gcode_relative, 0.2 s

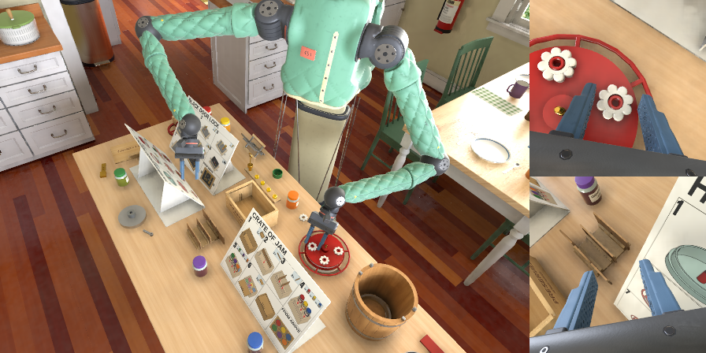R 653 -327 998, 61 29 -74, 42 -91 0, 46. L 631 219 841, 66 -10 -75, -15 -99 0, 46. Base. Camera 1440 302 2053, -64 -25 -73, -41 91 5

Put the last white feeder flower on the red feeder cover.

T2 G91 G1 X-8.9 Y-5.5 Z12.2 A0.1 B0.1 C-0.5 S45.9
